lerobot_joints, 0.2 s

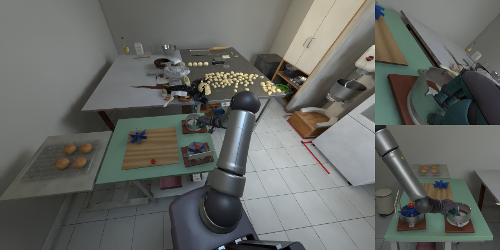R joints 36 60 5 88 -92 -48 38, 617 -145 72, 31 20 -93, 77 52 37, 1, tips 16 37 124, 21 55 125, 4 51 124, -13 51 121, -28 58 109. Torso joints 752. Base. Camera 19 129 811, 64 -19 -74, -29 -96 0
{"j1.pos": 35.7, "j2.pos": 59.5, "j3.pos": 5.1, "j4.pos": 88.5, "j5.pos": -91.9, "j6.pos": -48.2, "j7.pos": 38.1, "grip.pos": 1, "thumb_x.pos": 15.5, "thumb_y.pos": 37.2, "thumb_z.pos": 124.3, "index_x.pos": 20.5, "index_y.pos": 54.8, "index_z.pos": 125.5, "middle_x.pos": 3.7, "middle_y.pos": 50.8, "middle_z.pos": 124.0, "ring_x.pos": -12.9, "ring_y.pos": 50.5, "ring_z.pos": 120.9, "little_x.pos": -27.6, "little_y.pos": 58.0, "little_z.pos": 109.3, "t1.pos": 751.5, "forward.pos": 0.0, "left.pos": 0.0, "turn_left.pos": 0.0}

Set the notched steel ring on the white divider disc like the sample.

{"j1.pos": 36.0, "j2.pos": 60.4, "j3.pos": 5.3, "j4.pos": 88.4, "j5.pos": -91.2, "j6.pos": -48.3, "j7.pos": 36.8, "grip.pos": 0, "thumb_x.pos": 13.8, "thumb_y.pos": 52.5, "thumb_z.pos": 119.1, "index_x.pos": 19.9, "index_y.pos": 44.2, "index_z.pos": 121.7, "middle_x.pos": 3.9, "middle_y.pos": 49.8, "middle_z.pos": 123.0, "ring_x.pos": -12.6, "ring_y.pos": 48.8, "ring_z.pos": 119.9, "little_x.pos": -27.4, "little_y.pos": 55.7, "little_z.pos": 108.4, "t1.pos": 751.6, "forward.pos": -0.1, "left.pos": 0.2, "turn_left.pos": 0.0}
